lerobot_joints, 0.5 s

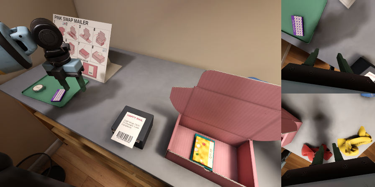R joints 135 80 -92 112 94 -97 -7, 442 -442 162, 7 -2 -100, 63 -78 6, 28. L joints 119 64 -82 104 92 -97 49, 497 364 119, -1 -1 -100, 16 -99 1, 60. Torso joints 358. Base. Head 14 46. Camera 209 20 460, 68 17 -72, 24 -97 0
{"right_j1.pos": 135.4, "right_j2.pos": 80.2, "right_j3.pos": -92.2, "right_j4.pos": 112.0, "right_j5.pos": 94.0, "right_j6.pos": -97.4, "right_j7.pos": -7.0, "right_grip.pos": 26, "left_j1.pos": 119.3, "left_j2.pos": 64.0, "left_j3.pos": -81.9, "left_j4.pos": 103.9, "left_j5.pos": 91.8, "left_j6.pos": -96.9, "left_j7.pos": 49.4, "left_grip.pos": 54, "t1.pos": 357.9, "forward.pos": 0.0, "left.pos": 0.0, "turn_left.pos": 0.0, "pan.pos": 14.1, "tilt.pos": 45.9}

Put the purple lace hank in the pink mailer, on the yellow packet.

{"right_j1.pos": 135.3, "right_j2.pos": 80.2, "right_j3.pos": -92.3, "right_j4.pos": 111.9, "right_j5.pos": 94.0, "right_j6.pos": -97.4, "right_j7.pos": -7.0, "right_grip.pos": 26, "left_j1.pos": 116.5, "left_j2.pos": 69.2, "left_j3.pos": -81.0, "left_j4.pos": 84.8, "left_j5.pos": 88.0, "left_j6.pos": -95.2, "left_j7.pos": 30.8, "left_grip.pos": 54, "t1.pos": 358.0, "forward.pos": 0.0, "left.pos": 0.0, "turn_left.pos": 0.0, "pan.pos": 14.0, "tilt.pos": 45.9}
